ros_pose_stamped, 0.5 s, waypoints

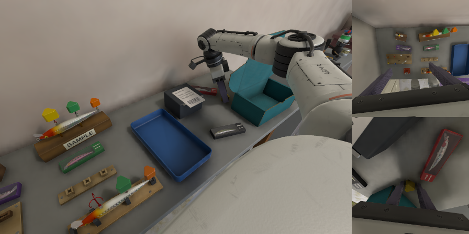R 422 -637 859, -31 -27 -91, 65 -76 1, 45. L 515 130 1164, 0 0 -100, 0 -100 0, 128. Base. Camera 130 -57 1296, 53 -51 -68, -69 -72 0
right_pose: {position: {x: 0.4219, y: -0.6373, z: 0.8591}, orientation: {x: 0.918, y: 0.339, z: -0.194, w: 0.075}}
right_gripper: {position: 0.0449}
left_pose: {position: {x: 0.5146, y: 0.1296, z: 1.1640}, orientation: {x: 1.000, y: 0.000, z: 0.000, w: 0.000}}
left_gripper: {position: 0.1280}
base: {forward: 0.0000, left: 0.0000, turn_left: 0.000}

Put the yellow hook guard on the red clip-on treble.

right_pose: {position: {x: 0.4220, y: -0.6372, z: 0.8600}, orientation: {x: 0.918, y: 0.339, z: -0.194, w: 0.074}}
right_gripper: {position: 0.0004}
base: {forward: -0.0001, left: 0.0000, turn_left: 0.000}
